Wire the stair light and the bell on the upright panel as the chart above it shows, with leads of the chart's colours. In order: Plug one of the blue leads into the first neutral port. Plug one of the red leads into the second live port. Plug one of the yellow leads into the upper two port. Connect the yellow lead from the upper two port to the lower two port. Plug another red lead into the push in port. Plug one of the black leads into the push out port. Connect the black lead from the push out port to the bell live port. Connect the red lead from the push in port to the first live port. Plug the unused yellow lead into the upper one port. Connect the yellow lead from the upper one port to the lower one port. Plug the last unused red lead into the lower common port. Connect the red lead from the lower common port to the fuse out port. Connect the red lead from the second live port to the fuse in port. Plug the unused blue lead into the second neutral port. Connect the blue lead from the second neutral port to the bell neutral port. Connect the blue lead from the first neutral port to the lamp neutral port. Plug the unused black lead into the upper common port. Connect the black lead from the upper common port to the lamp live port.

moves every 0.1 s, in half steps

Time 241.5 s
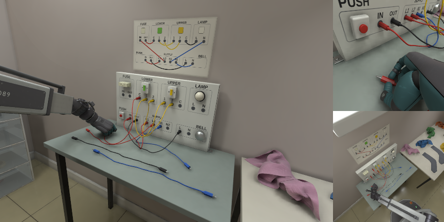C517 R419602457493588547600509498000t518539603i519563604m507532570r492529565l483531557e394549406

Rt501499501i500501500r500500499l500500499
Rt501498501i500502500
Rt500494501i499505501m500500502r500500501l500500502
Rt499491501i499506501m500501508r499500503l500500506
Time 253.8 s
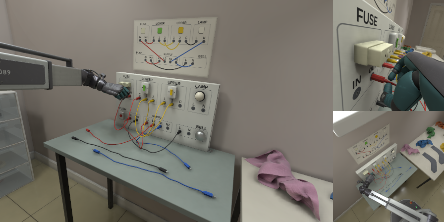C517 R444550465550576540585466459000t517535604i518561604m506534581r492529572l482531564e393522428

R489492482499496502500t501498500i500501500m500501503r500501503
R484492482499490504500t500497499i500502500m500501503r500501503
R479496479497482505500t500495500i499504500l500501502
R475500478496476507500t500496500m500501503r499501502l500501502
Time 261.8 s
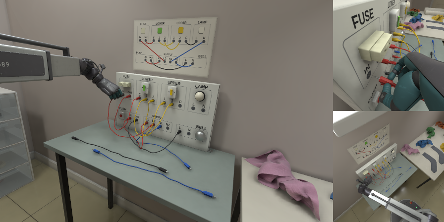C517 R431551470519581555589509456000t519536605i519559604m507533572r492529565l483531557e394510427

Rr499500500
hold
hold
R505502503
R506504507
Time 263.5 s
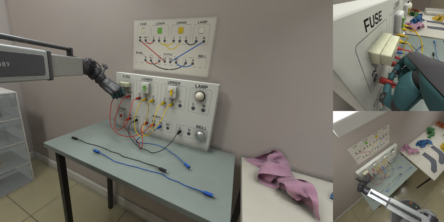C517 R432550473519581555589509456000t518536604i519558603m507533573r492529566l483531558e395510430

R506496507t501507496i502492495m500500498l500500499
R507498510t501508496i501492495m500500498
Rt502510495i502490495
Rt502511493i502489493l501500500
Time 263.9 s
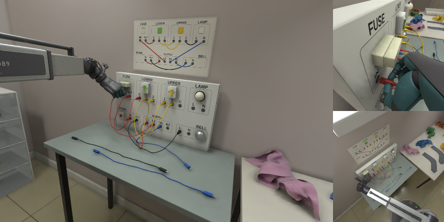C517 R433550475519581555589509456000t517536604i519558603m507533571r492529564l483531557e396509432

R503500503t503513492i503488492
Rt503515491i503486491
Rt503516490i503485490
hold
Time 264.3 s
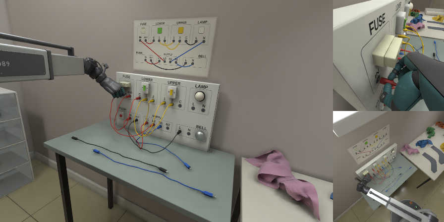C517 R433550475519581555589509456000t517536604i519557602m507533570r492529564l483531557e396509432

Rt502509495i502492495
R505500505t500501500i500499500r500500499l501500500
Rt500499500i500501500r500500501l500500501
R503502503r499500500l500500501
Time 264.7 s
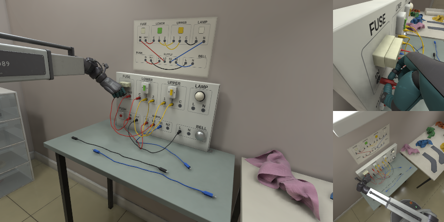C517 R433550475519581555589509456000t517536605i519559603m507533570r492529564l483531557e396509432

R502502499t501498500i500500499r499500500l500500501
R501502496i500501500r500500499l500500499
R497504490t501498500
R496506485t500498499l501500500
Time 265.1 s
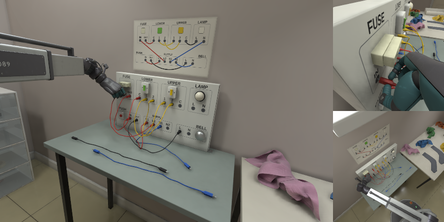C517 R433550474519581555589509456000t518534605i519560603m507533570r492529564l482531556e396510431

R495506483t500504498i500498500m499503516r499502513l500501514
R498504484t500508497i500495499m500502511r499501509l501501510
R499504490t501509497i501495498m500501504r500501502l501500504
R501502498t500498501i500500501m500503506r500502504l500502505
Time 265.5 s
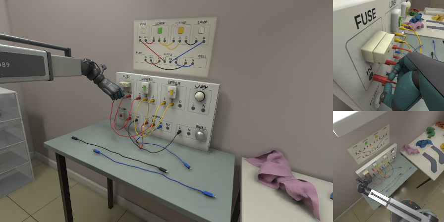C517 R431551471519581555589509456000t518539603i519557602m507534581r492530574l483531565e395511428

Rt500501500i500498500m500502505r500501503l500501505
Rt500505497i501493497m500500502r500500501l500501502
Rt501510495i502490495m500498496r500499496l501499496
Rt501510495i502490494l501499496
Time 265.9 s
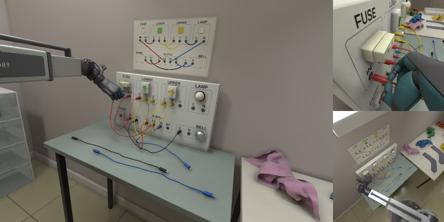C517 R431552471519581555589509456000t518539603i520555603m507535583r492531575l482532567e395511428

R504500501t501510495m500498496r500499496l501500496
Rt501512494i501489493m500499496r500499496l501500496
R504500505t502511494i501490494m500499496r500499496
R504500507t502512493i502489493m500499496r500499496l501500496
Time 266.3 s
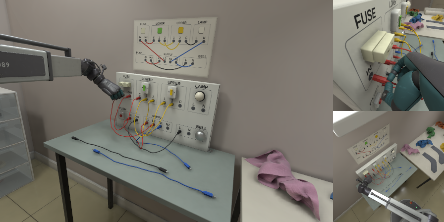C517 R432551471519581555589509456000t517540603i520555602m507533578r492529570l483531561e395511428

R505500511m500499496r500499496l501500496
R506500515m500499496r500499496
R507500517m500500496r500500496l500500498
R509500518
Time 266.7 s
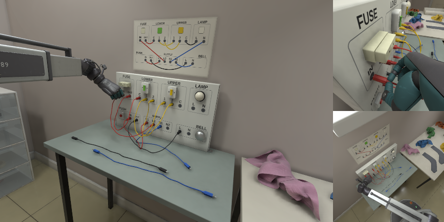C517 R432551472519581555589509455000t516540603i520555602m507532573r492528566l484531557e395511429

R510500520
R510502520499498502500m500500498r500500497
hold
hold
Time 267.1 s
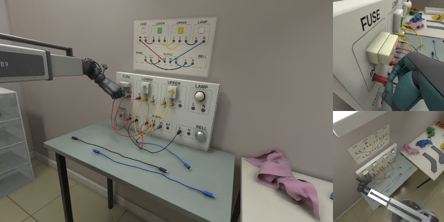C517 R432551473519581555589509456000t517540603i520555602m507532571r492528564l483531557e396510430

R504502505499498498500
R499502496t502508495i501493496m500501503r499501502l500500502
R498502494500500500500t501499500i499502500m500499507r500499505l500500508
R498498492t501491501i499510503m499503514r499501509l500501512
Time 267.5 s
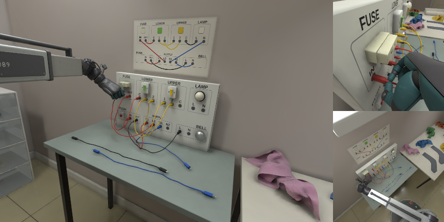C517 R432551472519581555589509456000t517540603i519555602m507532573r492529566l483531558e395510429

R497494488t499491502i498511503m500502509l500500507
R495492483t500497501i500503501m500502506r499501505
R496490480500494500500t500499500i500501500m500501503r500501503l500501502
R497490476500488500500t500497499i499502500m500501503r500501503
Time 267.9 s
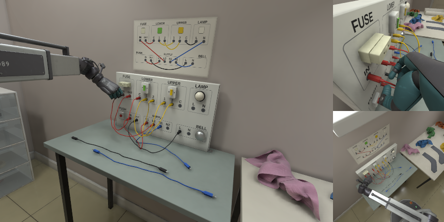C517 R430550469518581556590509458000t517534604i519563604m507534583r491529575l482531566e394509425

R501492473498482499500t500493501i499506501m499501503l500501502
R504494470498474499500m500501503r500501502l500501502
R507498465498468501500t500496500m500501502l500501504
R509500458498464499500m500501501
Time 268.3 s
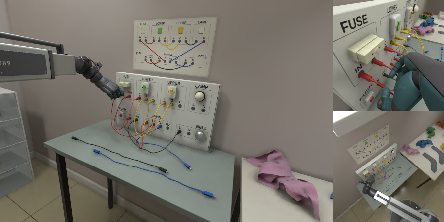C517 R430548462508582557597507475010t517527605i518568605m507536587r492531577l482532568e397508413

R511502457498462499500l500500502
R510506455499462498500
R513508457499464498500
R513510457498464499500
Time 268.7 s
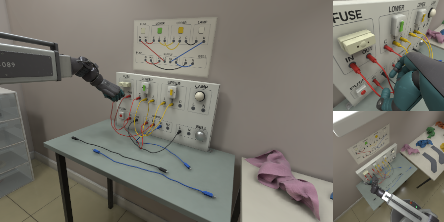C517 R431550453494583556600505503011t517526604i518568605m506536587r492531578l482532570e403509396

R515514466498464501500
R520516476498464501500
R525516485498464499500
R528518490498462499500
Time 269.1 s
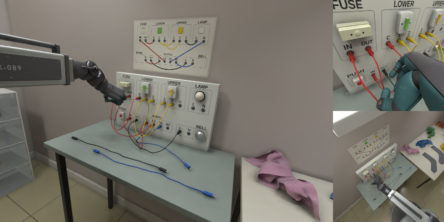C517 R434553447480584551595505530011t517526604i518568605m506536587r492531578l482532570e413511386

R530522487498462499500
R530524481498462499500
R528524473498464499500
R526526468498464499500
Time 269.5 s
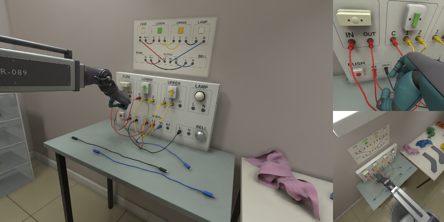C517 R440558443467585542583505556011t517526604i518568605m506536587r492531578l482532570e425515381

R523530462498462499500
R521532457498462499500
R516534454498462499500
R511536451498462499500
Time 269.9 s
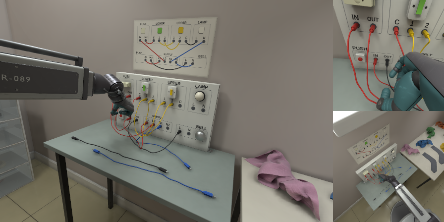C517 R444565433458586530564505576011t517526604i518568605m506536587r492531578l482532570e436520374

R506538446498462499500
R501540444498462499500
R497542445497462497500
R492544444495462497500
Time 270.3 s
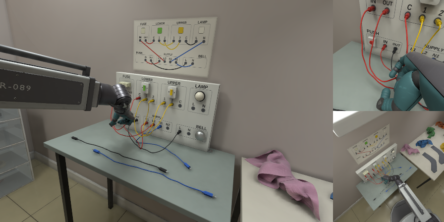C517 R443574421454587516541505591011t517526604i518568605m506536587r492531578l482532570e443526367

R486546444496462499500
R482548445498462499500
R477552448498464499500
R475550457496466499500
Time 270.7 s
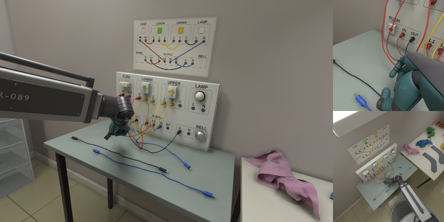C517 R439585409452588502514506599011t517526604i518569605m506536587r492531578l482532570e446534362

R479546471496470499500
R485540485498474499500
R488532493498484501500
R491526496498494501500
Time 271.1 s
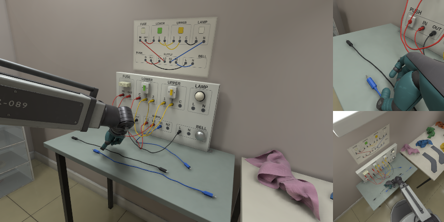C517 R435594404454588491496507600011t517526604i518569605m506536587r492531578l482532570e447541363

R496514499
hold
hold
R492502500500498500500
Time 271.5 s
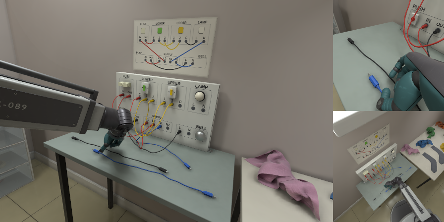C517 R434596404454588491495508600011t517526604i518569605m506536587r492531578l482532570e447543363

R482504501500496500500
R475510501500496500500
R471516500500496500500
R475520501
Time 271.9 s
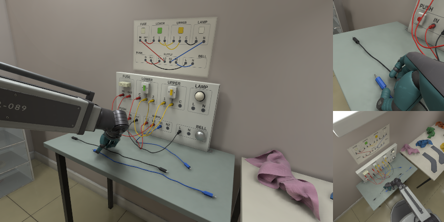C517 R429598404454588489492508599011t517526604i518569605m506536587r492531578l482532570e442544363

R484522501
R490520501
R496516499
R500514500
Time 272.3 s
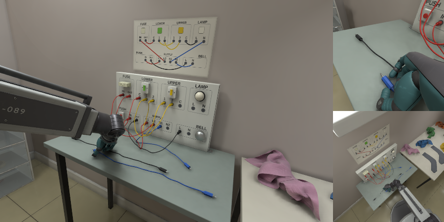C517 R426602404454588489492508599011t517526604i518568605m506536587r492531578l482532570e440548364

R502512499t500502500i500498500
R501512498t500505500i500496501
R501512498498498501500
Rt500504500i500497501
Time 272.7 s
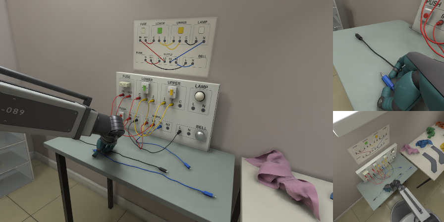C517 R426603404454588490492507599005t518530604i519563603m506536587r492531578l482532570e440548364

Ri500497501
Rt500502500i500497501
Rt500503500i500497501
Rt500501499i500499501
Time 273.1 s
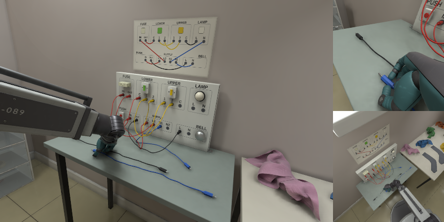C517 R426603404455589490491507599001t518532604i519560603m506536587r492531578l482532570e440548364

Rt500505498i500496499m500499497r500500497l501500498
Rt501509496i501493497m500498496r500499496l501499496
Rm500498496r500499496l502499496
Rt501508497i501493497m500498496r500499496l502499496
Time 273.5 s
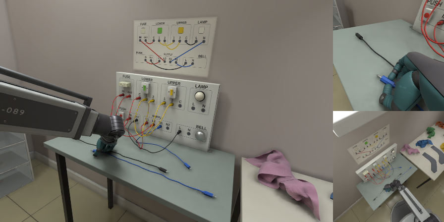C517 R426603404455589489491507599000t518535603i519558603m506535583r491530576l483531567e440548364

R501508498t501508497m500498496r500499496l502500496
Rm500499496r500499496l501499496
Rm500499496r500499496l501499496
Rm500499496r500499496l500499496
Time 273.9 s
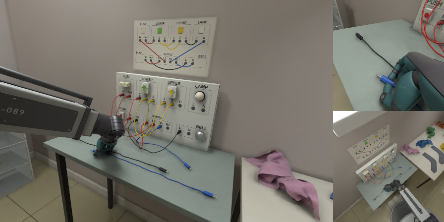C517 R426603404455589489491507599000t518536603i519558603m507533579r491529572l484530562e440548364

R501506498i502492496m500499496r500499496
R502500499500500500500m500499496r501499496
R500494500m500499496r501499496l500501498
R500488500
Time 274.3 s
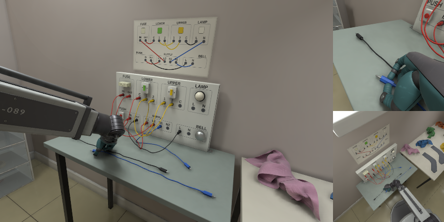C517 R425602404455589489491507599000t517536604i520559604m507532574r492528568l484530558e440548364

R504480501t501505497i500493497m500500497r500500496
R507468502t500503498i499496498
R512458505501502502500m500501499l500500501
R524446510499508504500m500501501r500501499l500500502
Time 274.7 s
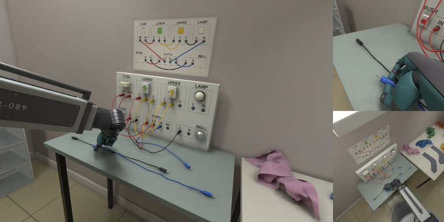C517 R427596404455589490492507599000t517536604i519559604m507532571r492528566l484531557e441542364

R540436509498516507500m500501502l500500503
R553432504495524510500t501503498i501494497
R563436496494530514500t501504498i501493497r499501498
R566446490492534515500t501505497i501493496m500500499l501500500
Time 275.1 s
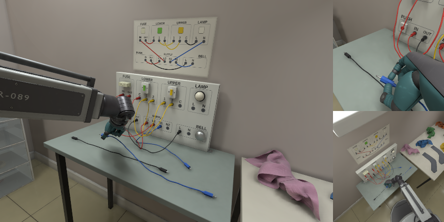C517 R437581405447585495508511599000t517536604i519559604m507533573r492529566l483531559e448532362

R565458481492534515500t501506497i502492496m500500498r500500497l501500499
R562466478494532514500i502491495r500500497
R560470477494534514500t501508496m500500498
R557476475492534515500
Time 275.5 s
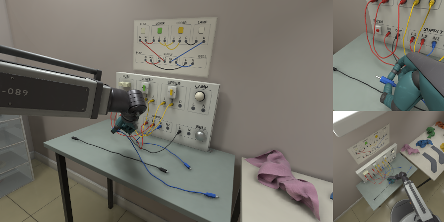C517 R450573401438578505531518593000t517536604i519559604m507533571r492529565l483531557e457526355

R555480476491534513500
R552484477493534512500t502506497
R546488481494532514500t502507497
R545492483492532515500t502505498i501494497
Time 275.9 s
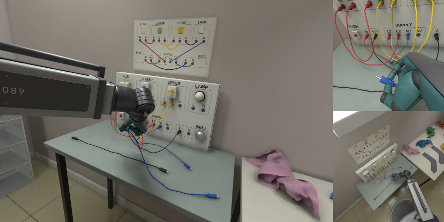C517 R461568397433572518551528581000t517536604i519559604m507533570r492529565l483531557e462524349

R546494485491534513500t501503499i500496498
R548496493493534512500m500500502l500500502
R552496500493532512500t501503498i500495497r499500500
R556498507492532515500m500500503l501500503
